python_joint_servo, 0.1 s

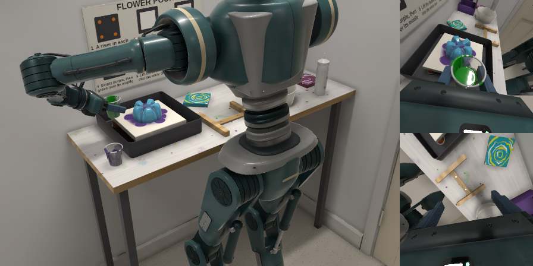R joints 88 54 -89 132 88 -86 12, 341 -164 224, 4 8 -100, 91 -41 0, 110. L joints 78 72 -110 93 -22 53 -108, 414 252 143, 5 -87 -49, -100 -7 2, 50. Torso joints 459. Base. Camera -763 720 758, 71 -48 -51, -57 -82 -3
right.servo_j([1.543, 0.946, -1.553, 2.295, 1.537, -1.494, 0.202])
right.gripper.move(0.110)
left.servo_j([1.362, 1.251, -1.926, 1.625, -0.380, 0.928, -1.881])
left.gripper.move(0.050)
torso.move(0.459)
base.move(0.000, 0.000, 0.000)

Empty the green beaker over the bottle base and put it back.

right.servo_j([1.536, 0.947, -1.557, 2.295, 1.528, -1.489, 0.200])
left.servo_j([1.441, 1.190, -1.997, 1.711, -0.391, 0.825, -1.626])
left.gripper.move(0.048)
torso.move(0.462)
